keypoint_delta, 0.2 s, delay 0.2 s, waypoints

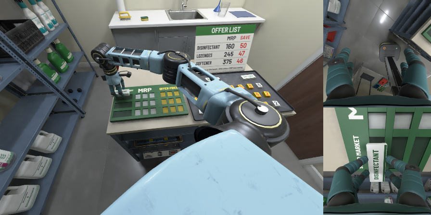R -239 454 437, 0 100 0, 13 0 -99, 36, tips 19 -26 131, 19 26 131, -19 26 131, -19 -26 131. L -477 252 72, 0 100 0, 77 0 64, 112, tips 19 66 131, 19 -66 131, -19 -66 131, -19 66 131. Base. Head -40 54. Camera 528, 0 81 58, 100 0 0

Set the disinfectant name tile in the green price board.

R510515502500500505501500496t500499500i500501500m500501500r500499500 L500500500500500500500500500 B500500500
